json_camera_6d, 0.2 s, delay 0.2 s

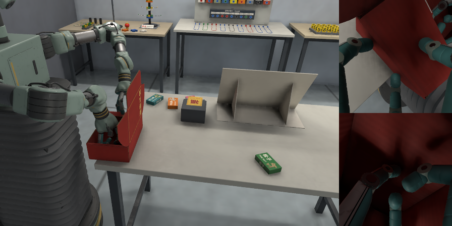R -234 125 1113, 21 78 59, -97 11 21, 9, tips 0 1 146, 16 9 108, -16 9 109. L -202 -1 1212, 8 99 -12, -21 -11 -97, 72, tips 0 46 146, 38 -22 147, -37 -22 147. Base. Camera 1469, 1 -86 -50
{"right": {"position": [-0.234, 0.125, 1.113], "rotation": [-0.097, 0.617, -0.781, -0.972, 0.111, 0.208], "gripper": 0.009, "thumb": [0.000, 0.001, 0.146], "index": [0.016, 0.009, 0.108], "middle": [-0.016, 0.009, 0.109]}, "left": {"position": [-0.202, -0.001, 1.212], "rotation": [0.975, -0.102, -0.199, -0.209, -0.106, -0.972], "gripper": 0.072, "thumb": [0.000, 0.046, 0.146], "index": [0.038, -0.022, 0.147], "middle": [-0.037, -0.022, 0.147]}, "base": [0.000, 0.000, 0.000]}

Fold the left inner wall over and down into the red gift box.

{"right": {"position": [-0.236, 0.137, 1.119], "rotation": [-0.096, 0.616, -0.782, -0.974, 0.102, 0.200], "gripper": 0.017, "thumb": [0.000, -0.013, 0.153], "index": [0.016, 0.009, 0.108], "middle": [-0.016, 0.009, 0.108]}, "left": {"position": [-0.204, 0.014, 1.214], "rotation": [0.974, -0.113, -0.196, -0.151, 0.324, -0.934], "gripper": 0.073, "thumb": [0.000, 0.045, 0.147], "index": [0.038, -0.022, 0.147], "middle": [-0.038, -0.022, 0.147]}, "base": [0.000, 0.000, 0.000]}
